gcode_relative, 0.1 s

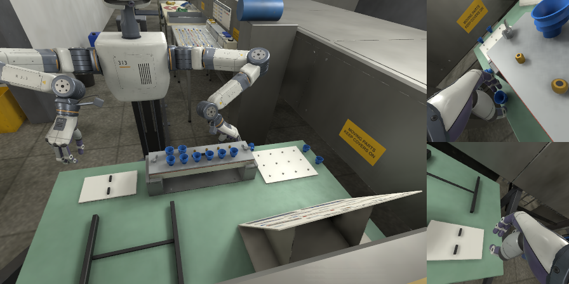R 486 -208 165, -1 1 -100, 92 -38 -1, 26, tips 15 27 125, 24 67 125, 6 68 125, -10 40 66, -21 39 60. L 404 369 32, 0 0 -100, -16 -99 0, 43, tips 15 -18 124, 24 -75 126, 6 -76 126, -10 -41 66, -21 -39 60. Base. Camera 1084 97 690, -73 21 -65, 24 97 5

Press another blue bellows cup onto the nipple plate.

T1 G91 G1 X0.0 Y0.0 Z0.0 A0.0 B0.0 C0.0 S26.4
T2 G91 G1 X0.0 Y0.0 Z0.0 A0.0 B0.0 C0.0 S19.8
